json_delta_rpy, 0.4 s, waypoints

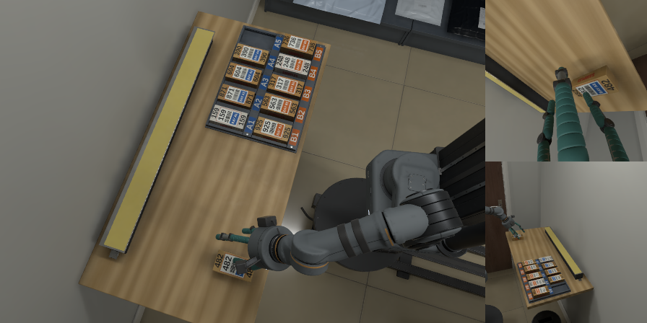R 550 244 21, 55 -11 -83, -81 16 -56, 80. Camera 516 374 1028, 3 -34 -94, -99 -10 0

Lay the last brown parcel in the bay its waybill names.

{"arm": {"position": {"x": 9.6, "y": 52.4, "z": -8.1}, "rotation": {"roll": 0.3, "pitch": -0.2, "yaw": 0.3}}}
